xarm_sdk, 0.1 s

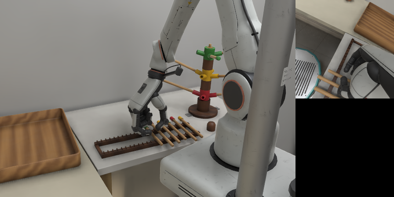R 431 -18 39, -26 -20 -95, 25 93 -26, 5, tips 24 48 154, 25 86 157, 9 61 105, -14 57 93, -30 56 84. Base. Camera -327 658 617, 70 -59 -40, -64 -77 2
arm.set_servo_cartesian([430.8, -18.2, 39.2, -164.6, -11.0, 161.9])
arm.set_gripper_position(29)
arm.move_thumb(24.4, 47.7, 154.2)
arm.move_index(25.3, 86.1, 156.7)
arm.move_middle(9.2, 61.2, 104.9)
arm.move_ring(-13.8, 56.9, 93.4)
arm.move_little(-30.0, 55.6, 84.4)
base.move(0.0, 0.0, 0.0)

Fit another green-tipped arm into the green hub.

arm.set_servo_cartesian([431.5, -19.3, 37.0, -164.6, -10.8, 161.9])
arm.move_thumb(24.0, 47.7, 154.7)
arm.move_index(25.3, 85.9, 156.6)
arm.move_middle(8.3, 61.5, 104.8)
arm.move_ring(-13.8, 57.1, 92.9)
arm.move_little(-30.1, 55.4, 84.4)
base.move(-0.1, 0.0, 0.0)
